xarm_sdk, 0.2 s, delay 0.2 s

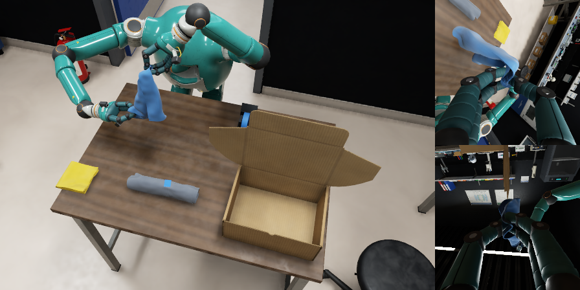R 573 -37 229, 11 95 30, -99 12 1, 0, tips 0 -6 146, 12 4 146, -12 5 148. L 537 44 432, 29 -64 -71, 36 -62 70, 0, tips 0 7 142, 12 -8 145, -12 -6 144. Base. Camera 1321 470 1184, -58 -15 -80, -25 97 1
right.set_servo_cartesian([573.3, -36.6, 228.7, 1.7, 72.8, 85.0])
right.set_gripper_position(0)
right.move_thumb(0.0, -6.3, 146.0)
right.move_index(11.5, 3.5, 146.5)
right.move_middle(-11.5, 4.8, 148.4)
left.set_servo_cartesian([537.0, 43.9, 431.8, 135.6, 2.9, 27.7])
left.set_gripper_position(0)
left.move_thumb(0.0, 6.7, 142.3)
left.move_index(11.5, -7.8, 145.0)
left.move_middle(-11.5, -5.9, 143.9)
base.move(0.0, 0.0, 0.0)

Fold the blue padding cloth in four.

right.set_servo_cartesian([567.2, -67.8, 247.7, 29.1, 88.4, 111.9])
right.move_thumb(0.0, 21.7, 128.4)
right.move_index(11.5, -16.7, 135.0)
right.move_middle(-11.5, -20.7, 133.7)
left.set_servo_cartesian([528.3, 57.7, 409.4, 136.2, 6.9, 31.1])
left.set_gripper_position(2)
left.move_thumb(0.0, -10.5, 132.4)
left.move_index(11.5, 7.9, 137.7)
left.move_middle(-11.5, 7.4, 138.0)
